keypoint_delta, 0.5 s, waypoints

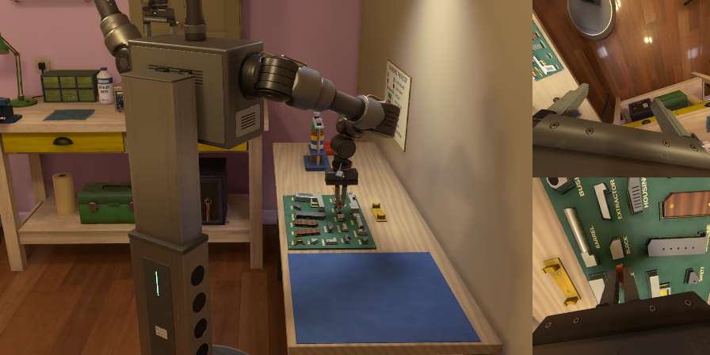R 261 811 1856, 0 100 0, -100 0 -1, 10. L -387 285 2122, 0 100 0, -84 0 55, 110. Base. Camera 863, 0 36 93, 100 0 0

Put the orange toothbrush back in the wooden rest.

R601490446491500501510500501 L500500499 B500500500
